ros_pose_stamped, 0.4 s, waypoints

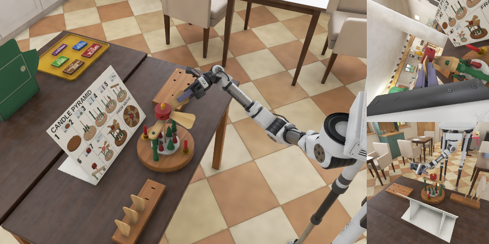R 825 -91 240, 35 94 -1, 54 -21 -82, 3. Base. Camera 418 778 1146, 28 -62 -73, -91 -41 0
pose: {position: {x: 0.8245, y: -0.0905, z: 0.2397}, orientation: {x: -0.704, y: -0.094, z: -0.329, w: 0.623}}
gripper: {position: 0.0032}
base: {forward: 0.0000, left: 0.0000, turn_left: 0.000}

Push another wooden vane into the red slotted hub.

pose: {position: {x: 0.7985, y: -0.0782, z: 0.2394}, orientation: {x: -0.707, y: 0.021, z: -0.426, w: 0.564}}
gripper: {position: 0.0004}
base: {forward: 0.0001, left: -0.0001, turn_left: 0.000}
